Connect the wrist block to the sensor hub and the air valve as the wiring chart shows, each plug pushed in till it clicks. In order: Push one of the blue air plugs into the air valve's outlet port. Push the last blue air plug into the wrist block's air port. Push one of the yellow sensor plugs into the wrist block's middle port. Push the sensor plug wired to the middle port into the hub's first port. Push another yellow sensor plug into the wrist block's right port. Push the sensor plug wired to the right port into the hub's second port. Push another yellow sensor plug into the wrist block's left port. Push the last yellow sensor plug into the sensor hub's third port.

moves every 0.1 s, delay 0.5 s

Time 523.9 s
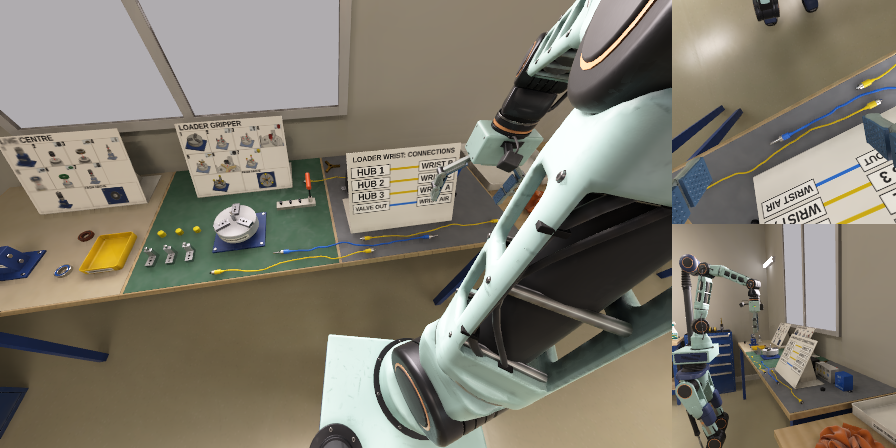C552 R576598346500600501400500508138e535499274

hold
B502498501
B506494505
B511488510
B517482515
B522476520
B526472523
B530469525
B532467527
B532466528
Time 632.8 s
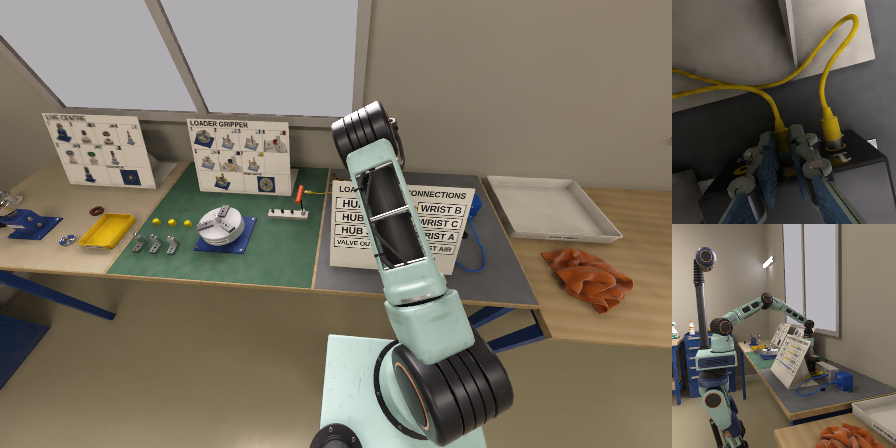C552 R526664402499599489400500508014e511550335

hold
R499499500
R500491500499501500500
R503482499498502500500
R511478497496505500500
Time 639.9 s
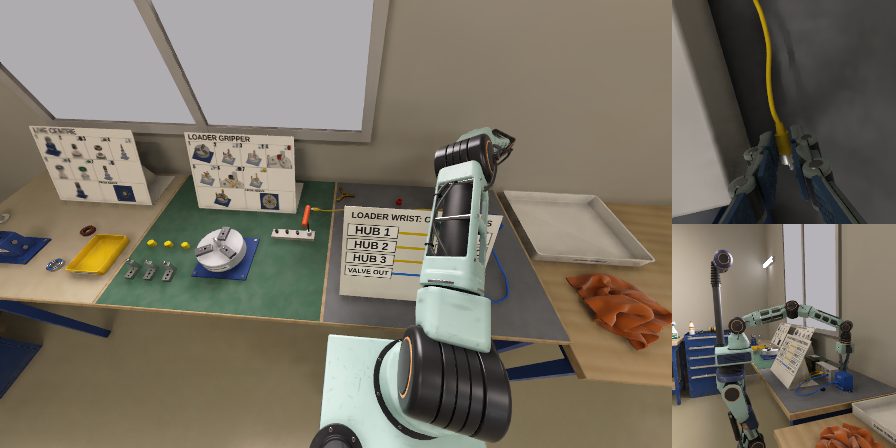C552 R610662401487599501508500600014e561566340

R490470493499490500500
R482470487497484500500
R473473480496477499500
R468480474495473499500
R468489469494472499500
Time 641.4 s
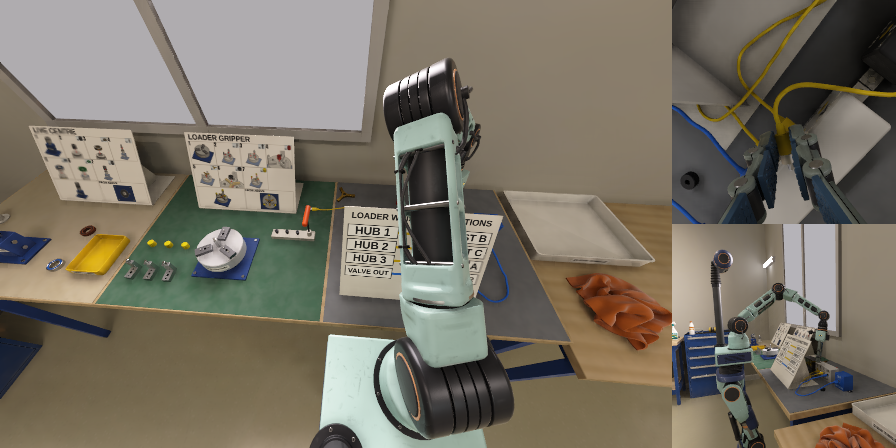C552 R580650371505598481420516558014e527534328

R494510501500487500500
R497504501
hold
R500500500500500500500
hold
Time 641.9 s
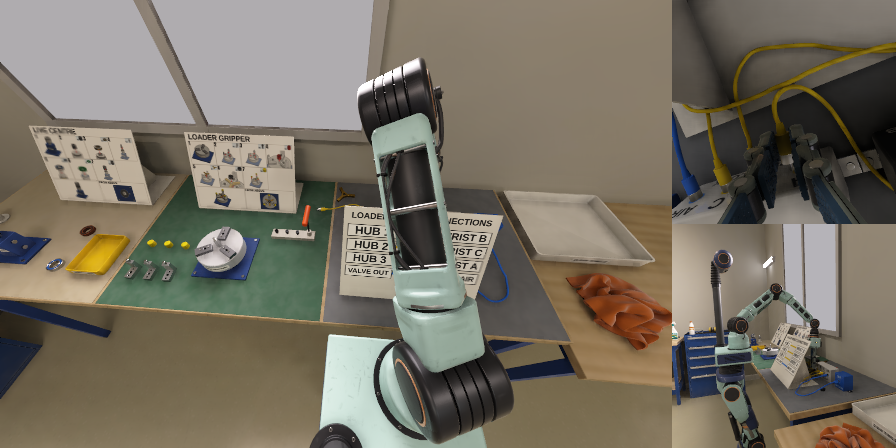C552 R570662369518597484403520514014e520535328

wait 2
R500500498
R500500496
R502501499500499500500
R504501504
R504501507
R502500507
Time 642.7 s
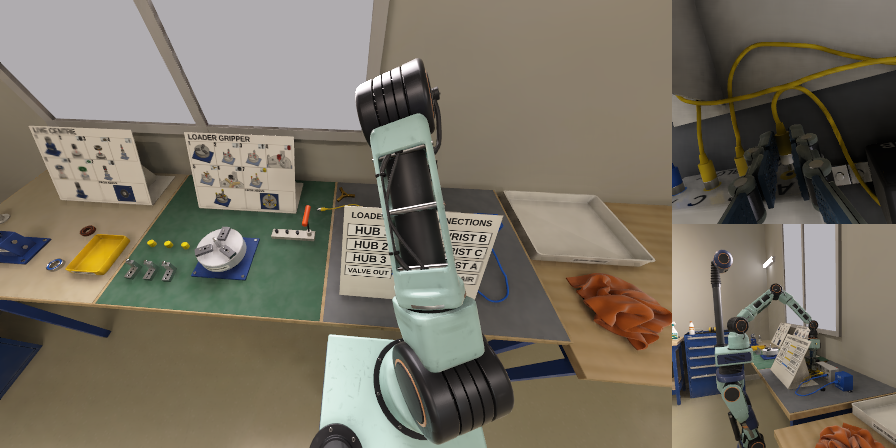C552 R570663369519597485402520508014e519534328

R500500508501500500500
R501500509
R502500512
R502500515502500500500
R502500513
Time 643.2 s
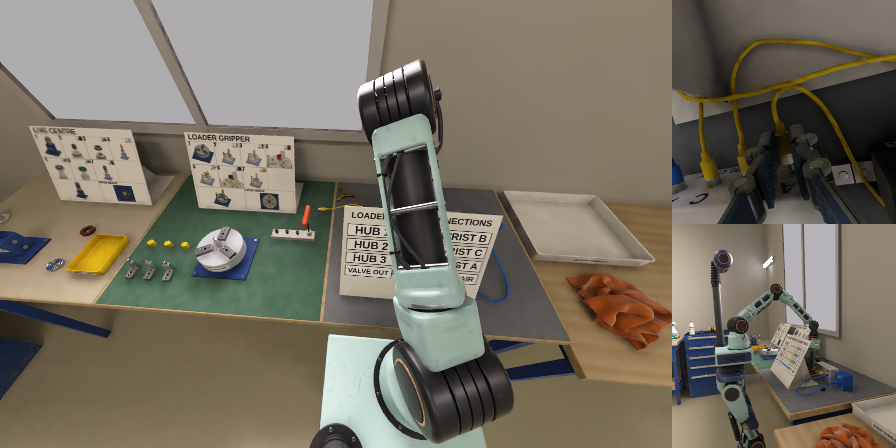C552 R571664370519597485402520508014e520536329

R502500509
R501500504
R501500499502500499500
R501500498
hold
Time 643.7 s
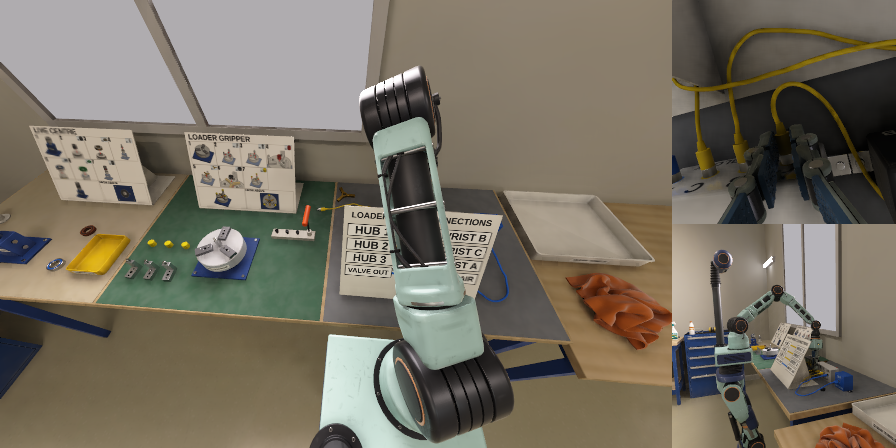C552 R571664373518597484402519508014e521538331

hold
hold
R501499500
R501499500499500500522
hold
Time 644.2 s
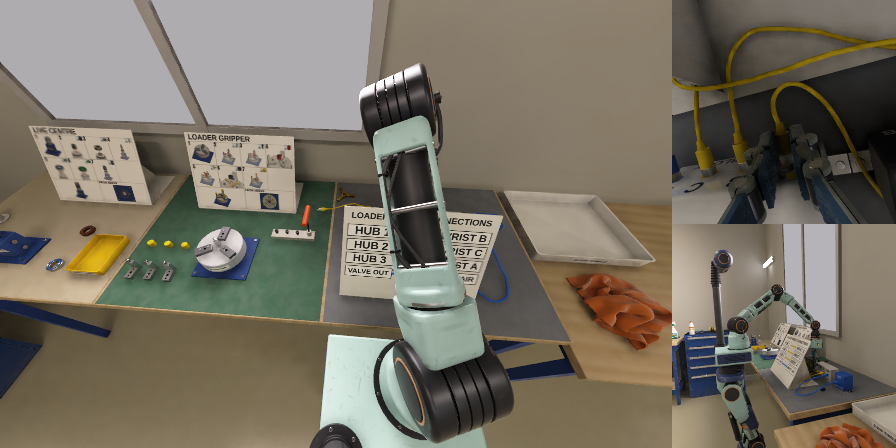C552 R571664372519597486402520508014e521536329

R500500500
hold
R499499500
R497490500500501500500
R493481501499502500500
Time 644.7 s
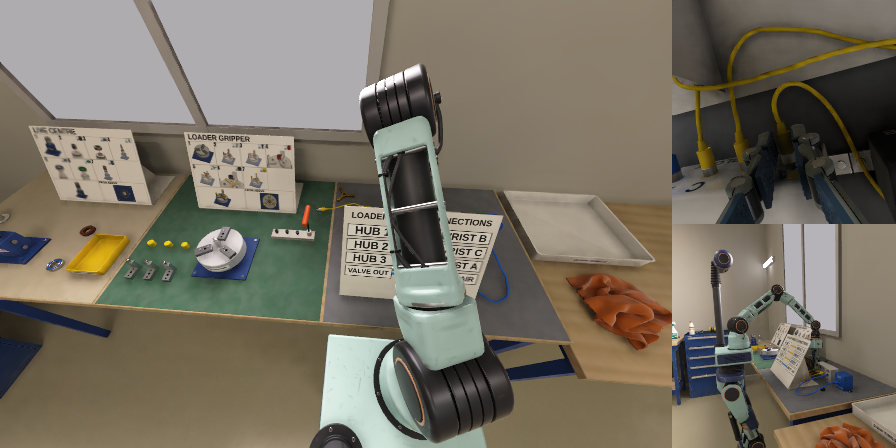C552 R571664373519597485402520507028e521536329

R484475501498504501500e488491491
R475474502497504501500
R467476506498499501500
R463480510499493502500
R459485515501485502500
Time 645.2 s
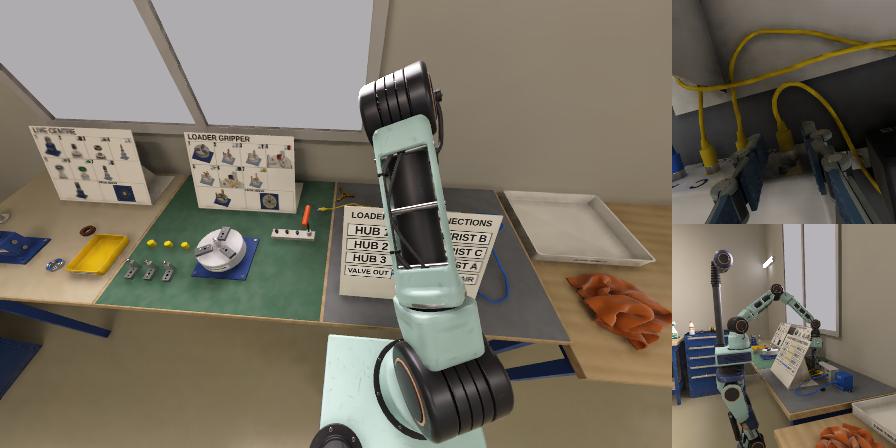C552 R570659373518597485402520509036e520534328

R456488520502479502500
R453492521502474503500
R452495522502472504500
R452499521500471504500
R452501521499471503500e488507501
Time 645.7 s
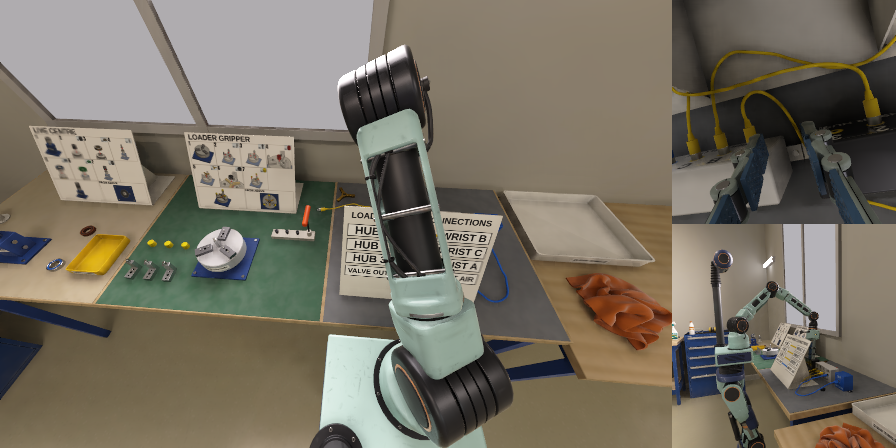C552 R551648377517597485401517500036e512529321

R452505520498471502500
R451507520498471502500
R455508521498471502500
R459509521498471502500
R464511520498471502500
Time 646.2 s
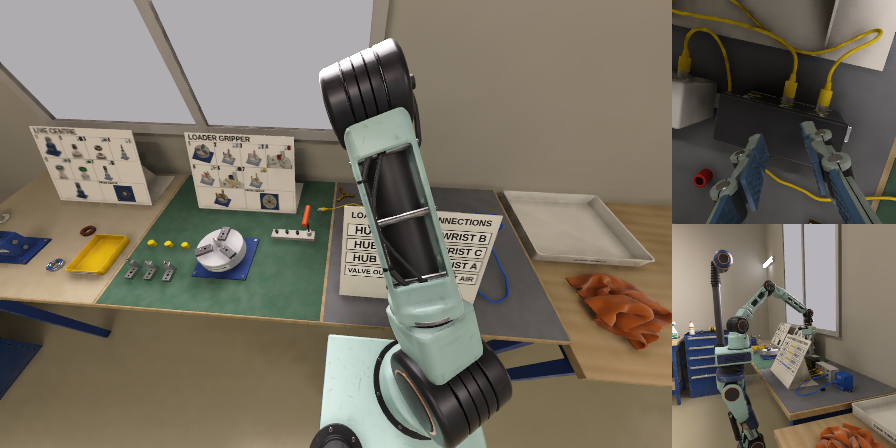C552 R525645389517598495414512450036e506529319

R466513519497471502500
R468514517497471502500
R467514516498471502500
R469513515498473501500
R473512513498476500500
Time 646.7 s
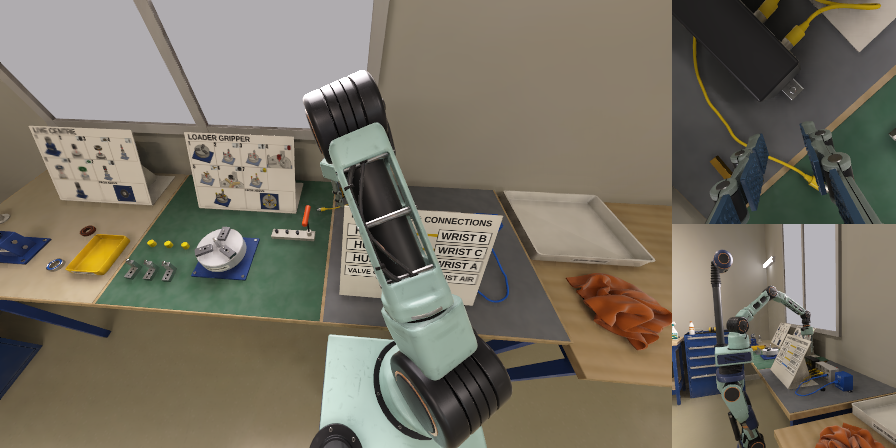C552 R501650400515599499454506411036e501538324

R480509511499481500500
R486506507499487501500
R493503503500494501500
R498501501
hold
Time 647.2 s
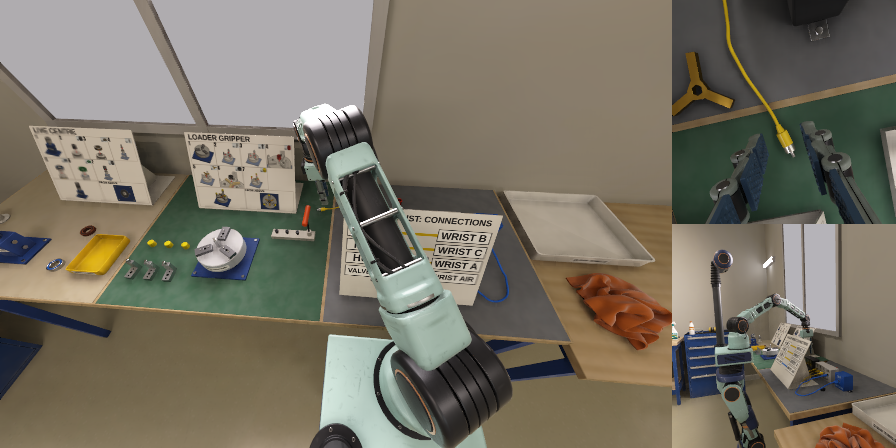C552 R484657408514599501505501400036e499552331

hold
R503511498
R507521496
R508528496
R505527498e497512504
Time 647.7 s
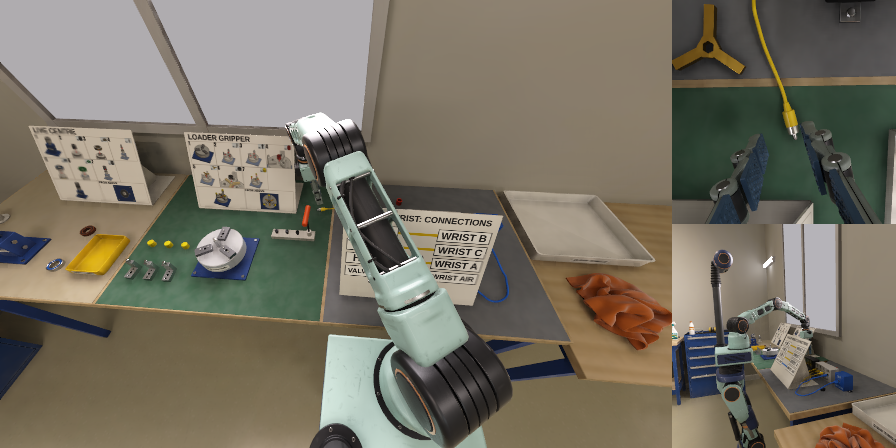C552 R480658410513599502517500401036e498555332

R503521500e496512503
R502513500
R501506500
hold
hold
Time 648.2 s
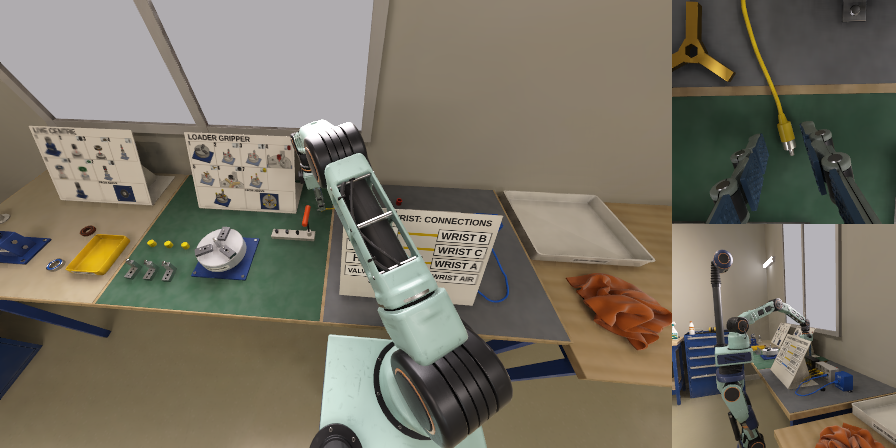C552 R483669409513599502517500401036e498559334

R500500500500500500464
hold
hold
hold
hold
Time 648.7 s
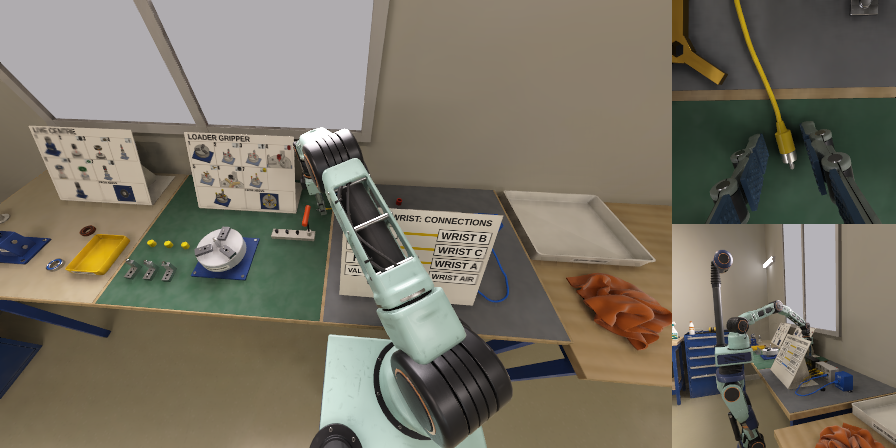C552 R483673409513599502517500401036e498561334

hold
R500498500
R499491500
R499484500
R498477500
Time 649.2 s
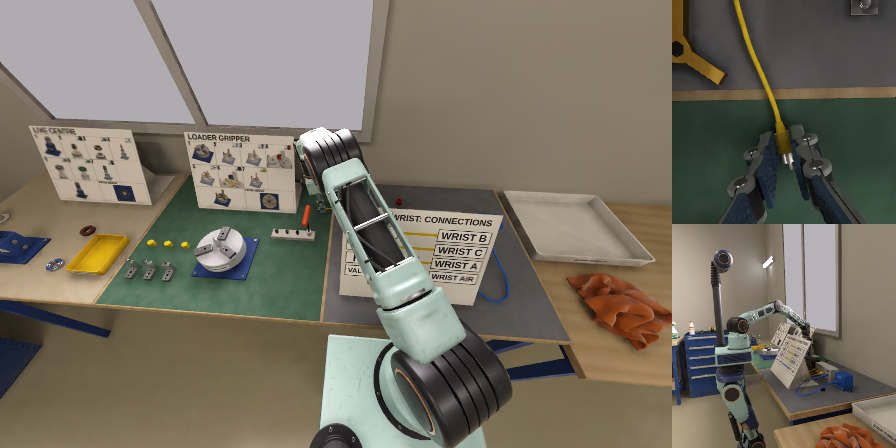C552 R483673409513599502517500401014e498561334

R498475500
R499483499
hold
hold
hold
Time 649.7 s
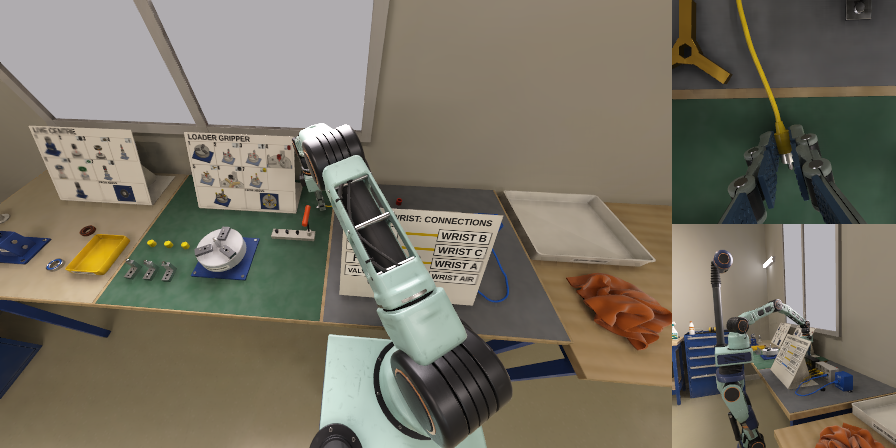C552 R483666409513599503517501401014e498557333

R502490498500503500500
R506479494500506500500
R515473485500514500500
R524475476499522500500
R531479473499527500500
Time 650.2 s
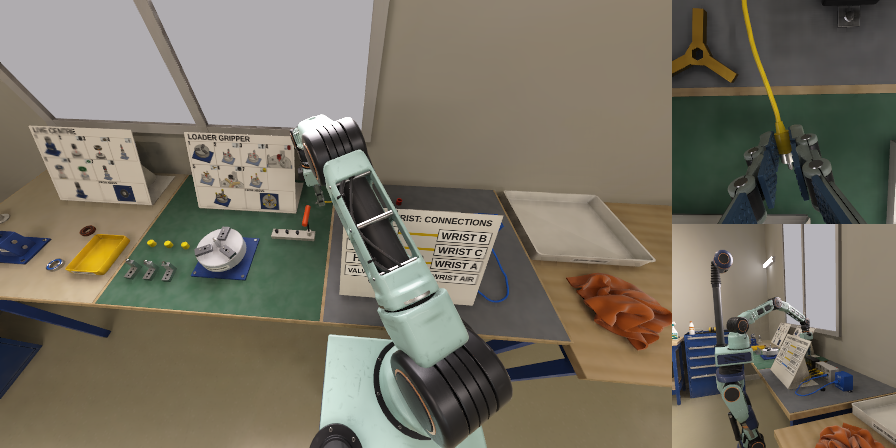C552 R483662409513599502517500401014e498554332

R534485473499530500500
R537492474499531499500
R538496475499530499500e507482489
R537498475500529500500e508483490
R537499474500530500500e510483490
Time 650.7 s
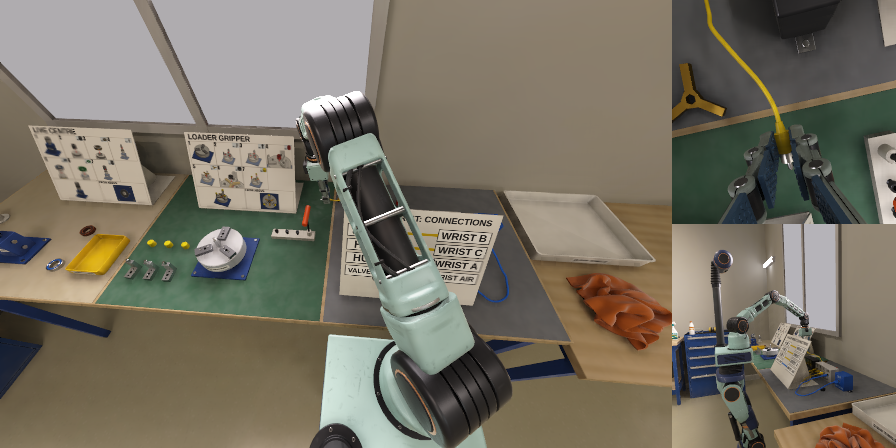C552 R492650400512599499486500401014e502539325

R538498473500530500500e512485490
R537499473499530500500e512487491
R536501475498529499500e510492496
R536505478497529498500e509498502
R534512484494528498500e508509512
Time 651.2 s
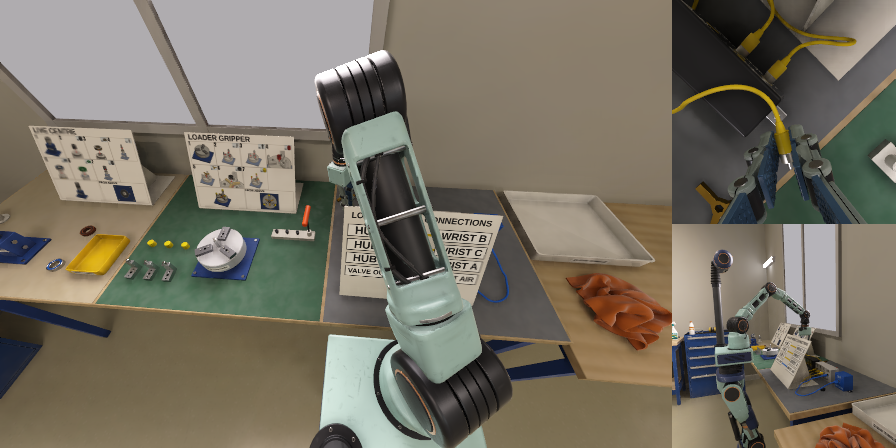C552 R513648385509599492433500425014e507528319

R532519489493527498500e508518520
R528525494497524499500e509518519
R523528496501521500500
R516524498505515500500
R509518499508509499500
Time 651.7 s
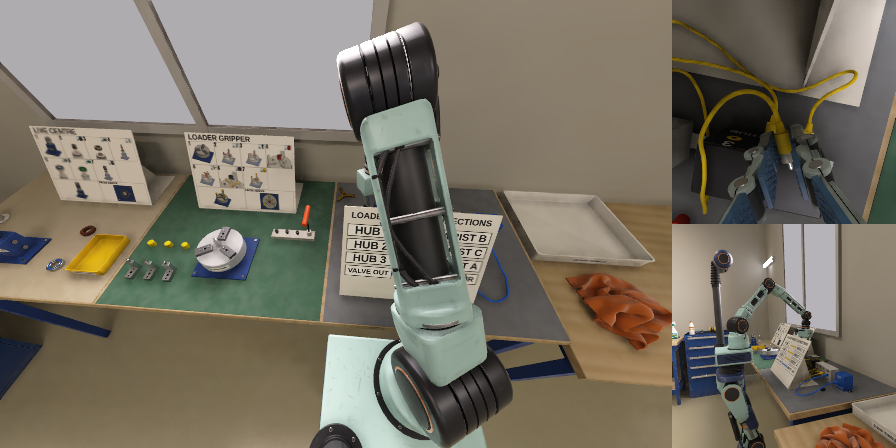C552 R533650373504598483404500473014e513526319

R503509499
hold
hold
hold
hold
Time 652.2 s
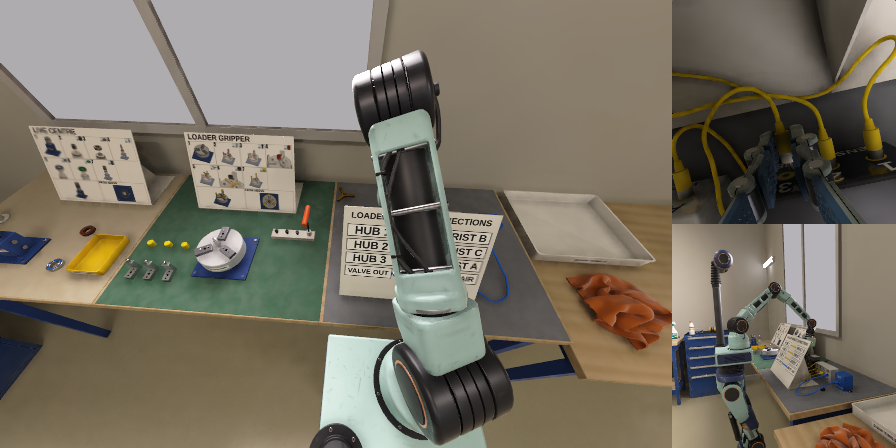C552 R544663370499599485400500507014e518531325

R502500503
R504501505
R503501506
R501500506
R501500507501500500500
R501500510502500500500
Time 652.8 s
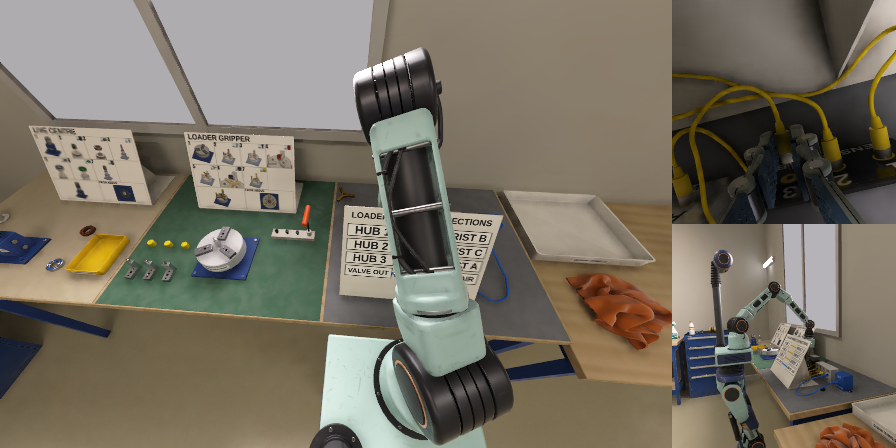C552 R544663370499599487400500508014e518531325

R501499512503500500500
R501499514
R501499513503500500500
R501499509
R500499504502500500500
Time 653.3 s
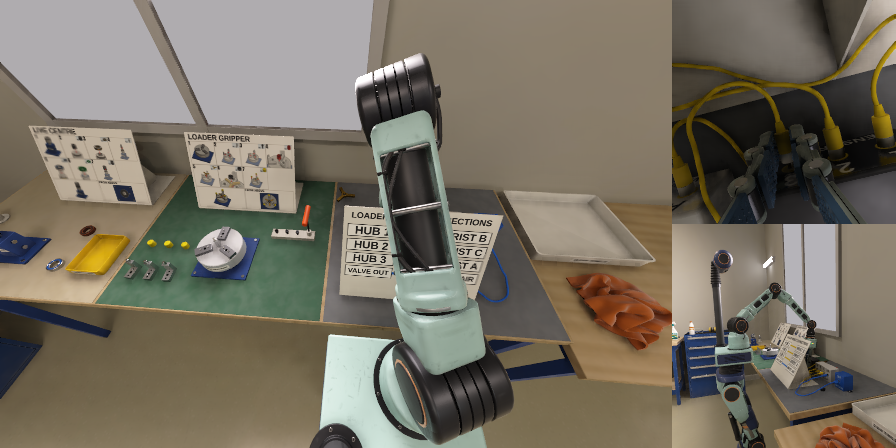C552 R545664374499599487400500508014e519533327

R500499499501500500500
R500499498
R500499499500500500500
R500499499
hold
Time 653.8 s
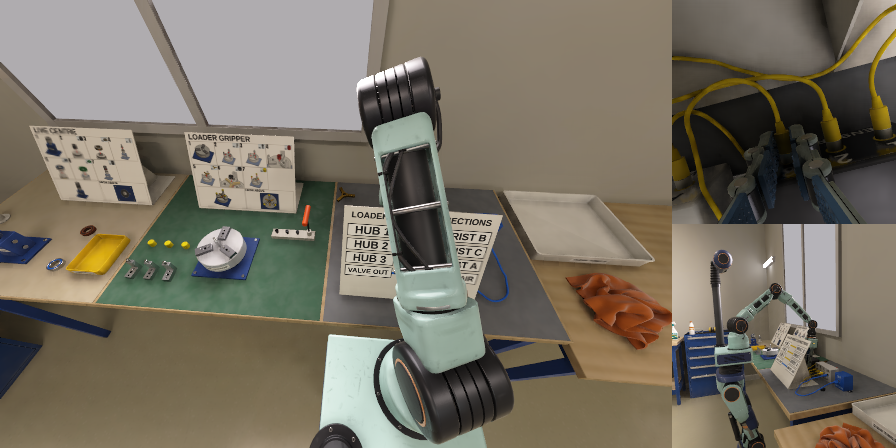C552 R545664375499599487400500508014e519533327

hold
R500499500
R500499500500500500522
hold
hold
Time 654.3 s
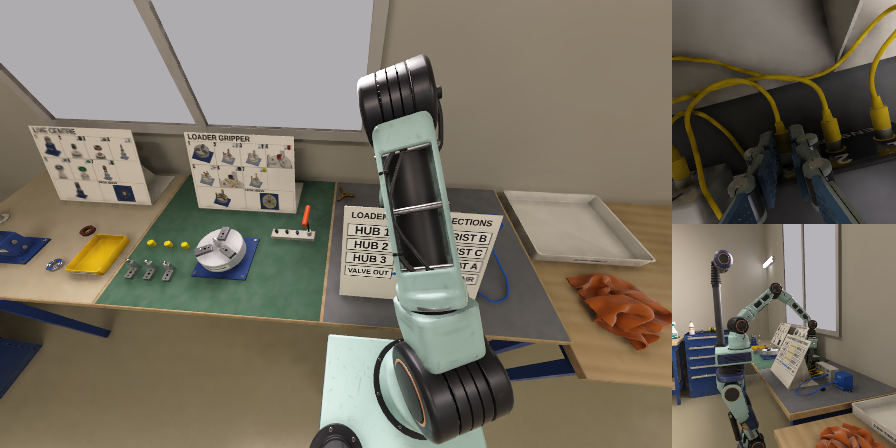C552 R545664375499599487400500508014e519533326

R500500501
hold
hold
R500499500
R500491500
R500481499
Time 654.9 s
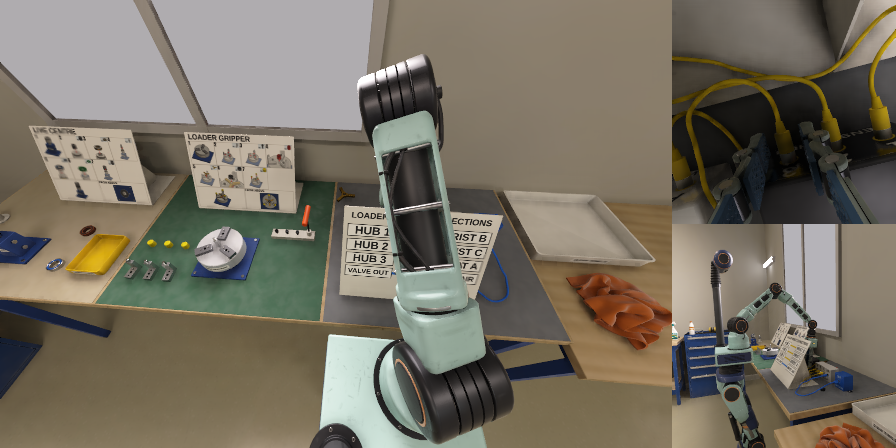C552 R545663375499599487400500508036e519533326

R501474498498500500500
R501469498
R501463503499501500500e497486487
R502458507501501500500
R501459510
R501463511
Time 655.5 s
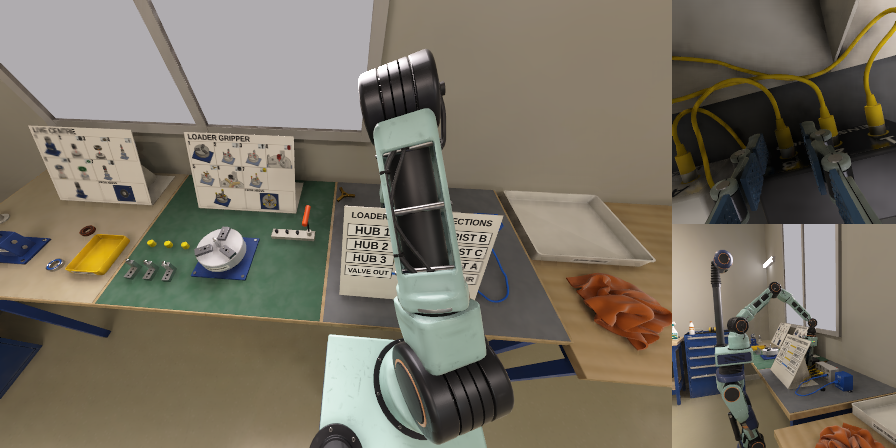C552 R545658375499599487400500508036e519529324

R499472510
R498482506500499500500
R499491503
R500497501500500500500
hold
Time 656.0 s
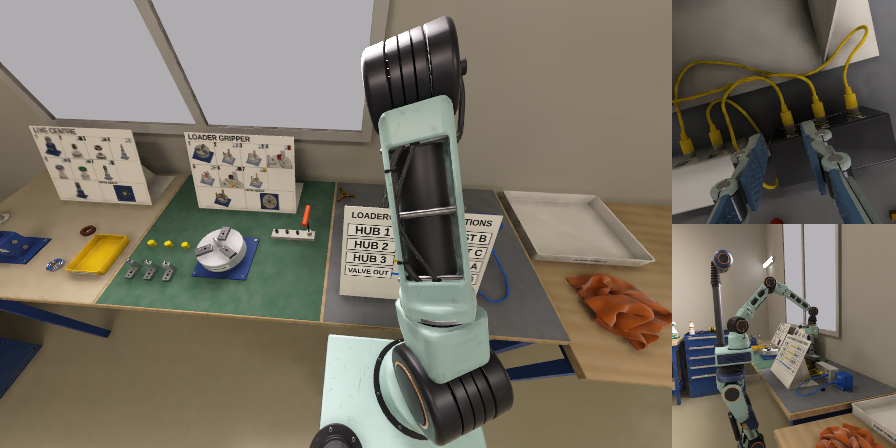C552 R546637378499599487400500508036e519522316

R500501500
hold
hold
hold
hold
